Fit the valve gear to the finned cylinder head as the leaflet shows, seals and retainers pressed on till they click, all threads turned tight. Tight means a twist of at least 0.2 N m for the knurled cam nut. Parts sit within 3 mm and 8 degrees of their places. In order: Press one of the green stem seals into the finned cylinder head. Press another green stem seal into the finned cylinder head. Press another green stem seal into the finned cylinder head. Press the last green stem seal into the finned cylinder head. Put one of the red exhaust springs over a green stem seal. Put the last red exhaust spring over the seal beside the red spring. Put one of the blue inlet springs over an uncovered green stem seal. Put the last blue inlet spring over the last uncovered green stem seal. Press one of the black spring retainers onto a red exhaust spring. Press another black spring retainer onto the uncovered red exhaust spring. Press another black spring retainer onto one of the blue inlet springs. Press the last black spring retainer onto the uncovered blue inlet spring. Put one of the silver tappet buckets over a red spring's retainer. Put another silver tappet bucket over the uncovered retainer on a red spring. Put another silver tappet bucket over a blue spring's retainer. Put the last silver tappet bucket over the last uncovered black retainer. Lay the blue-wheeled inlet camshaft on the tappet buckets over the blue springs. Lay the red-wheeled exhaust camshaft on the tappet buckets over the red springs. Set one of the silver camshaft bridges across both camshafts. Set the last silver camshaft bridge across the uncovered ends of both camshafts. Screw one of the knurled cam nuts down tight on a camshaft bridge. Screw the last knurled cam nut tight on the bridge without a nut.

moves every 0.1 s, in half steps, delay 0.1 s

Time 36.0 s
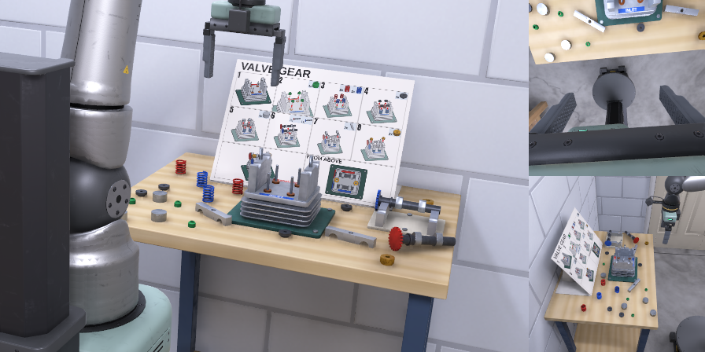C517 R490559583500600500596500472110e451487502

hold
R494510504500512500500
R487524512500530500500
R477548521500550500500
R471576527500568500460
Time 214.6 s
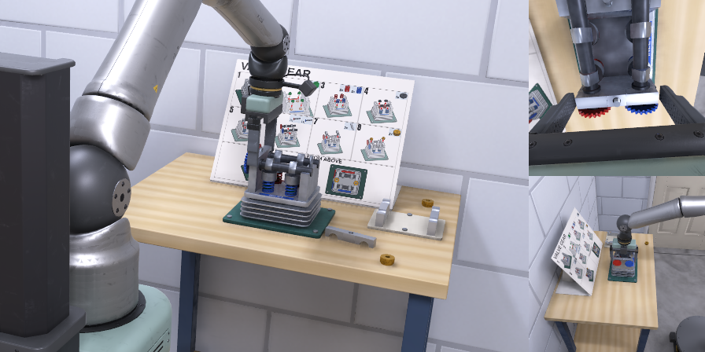C517 R502605626500600500473500404110e466513549

R506448496500492500500
R517430489500470500500
R529428481499446502500
R539448476499430502500
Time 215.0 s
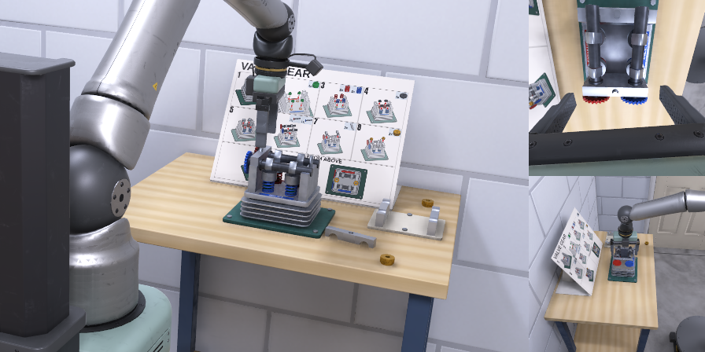C517 R504593624500600500489500401110e466510546

R544472474500420500500
R545492472500416500500
R545506470500416500460
R545516472500416500460
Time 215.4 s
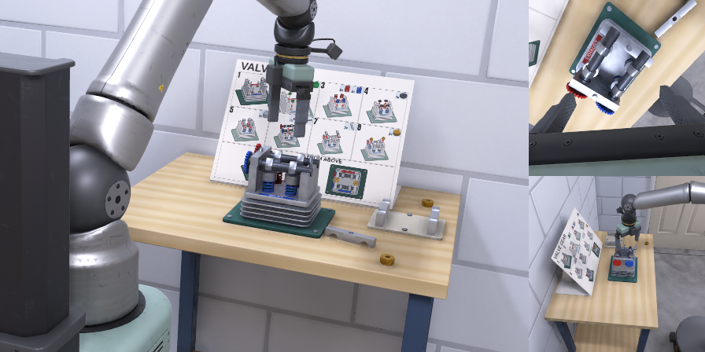C517 R514588618500600500548500412109e473508540

R545520472500416500460
R545524470500416500461
R545530472500416500500
R545534472500416500500
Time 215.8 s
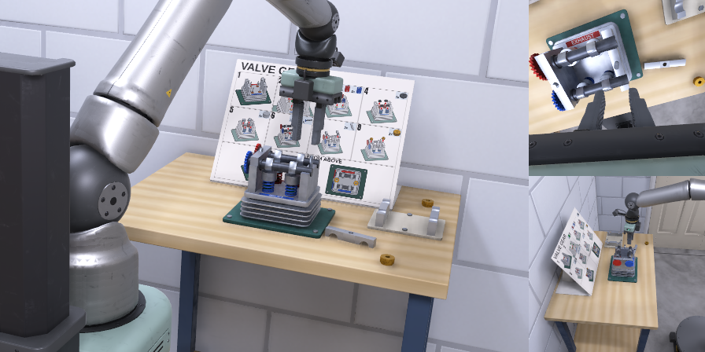C517 R524592611499600500591501458031e480508536

R545538472500416500500
R545542470501416498500
R545546472501416498500
R545550472500416500500e550522480
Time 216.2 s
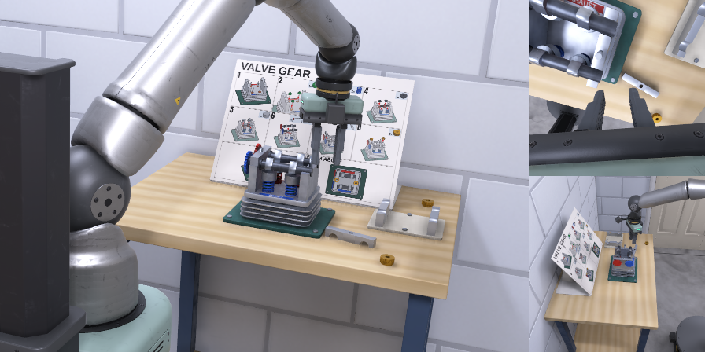C517 R533601605500600500598500521031e489511533

R547554472500416500500
R545562470500418500500
R542566473500422500500
R531562480501442498500
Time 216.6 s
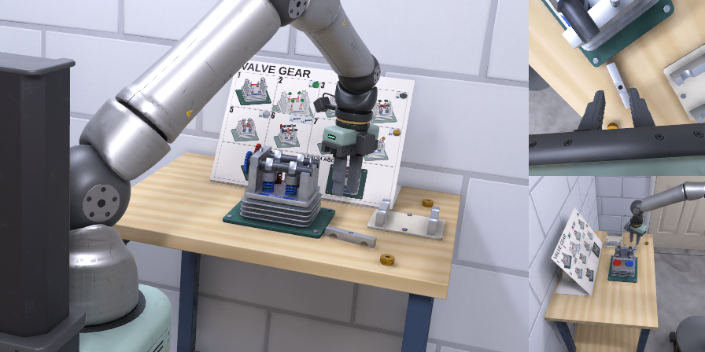C517 R543614599500600500566501575031e500516529

R519550490501466498500
R506528496500484500500
hold
hold
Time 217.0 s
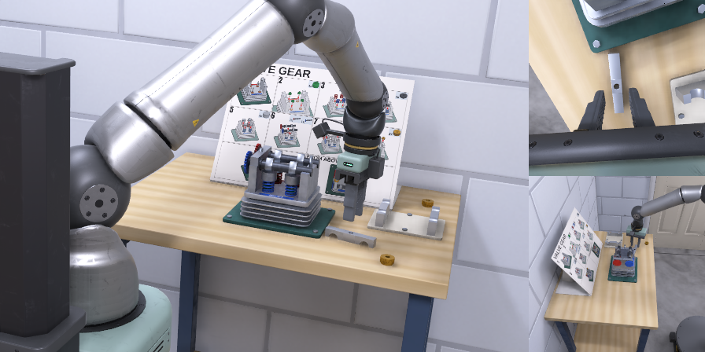C517 R547623596500600500547500588031e506522528

hold
R502518501
R500536500
R500544500
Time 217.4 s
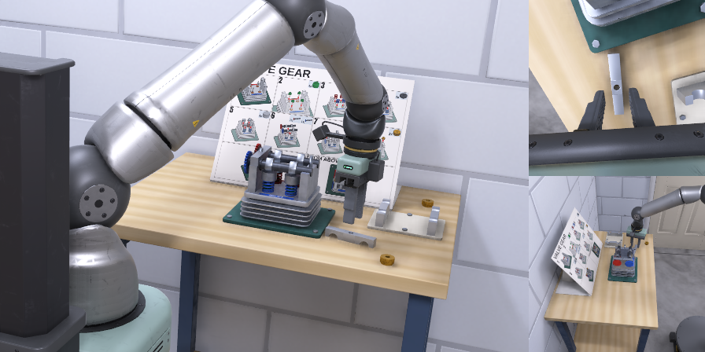C517 R547625596500600500547500588031e506522528

R500542500
R502530501
R500518500
R500508500
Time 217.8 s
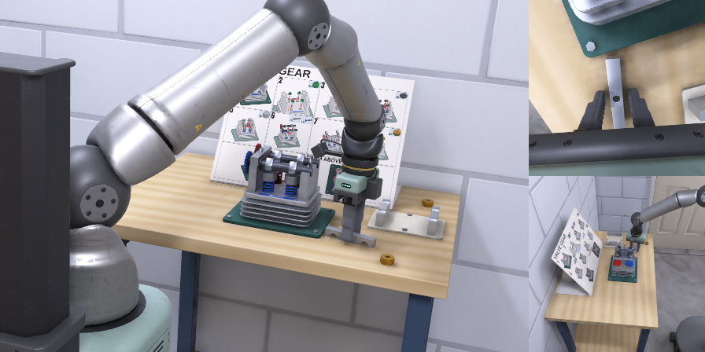C517 R547633596500600500547500588031e508526530

hold
hold
R500500500500500500469
hold
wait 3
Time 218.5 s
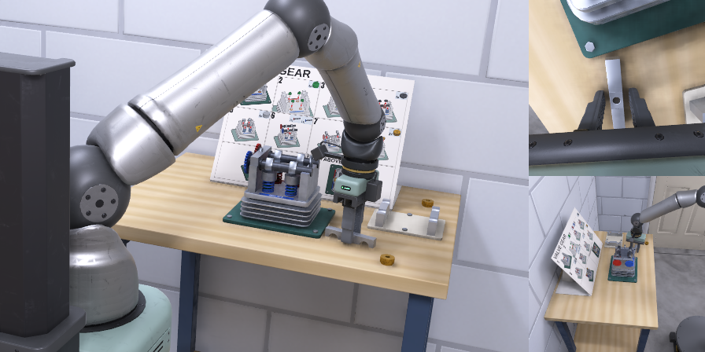C517 R547634596500600500547500588031e508527531

hold
hold
hold
R499474502
R497444503500504500500
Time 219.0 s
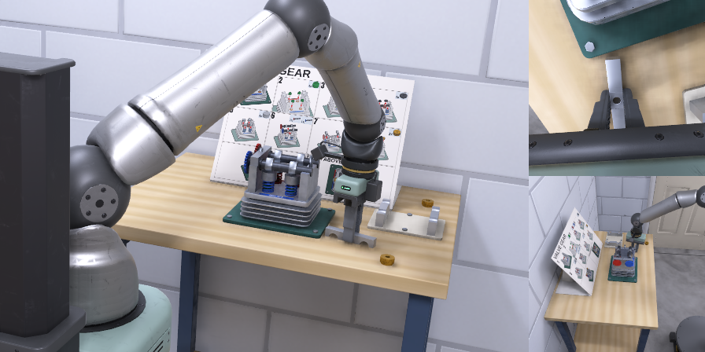C517 R547634596500600500547500588016e508527531

R493418508501514498500
R486406514500526500500
R477400521499540502500
R472404528500552500500
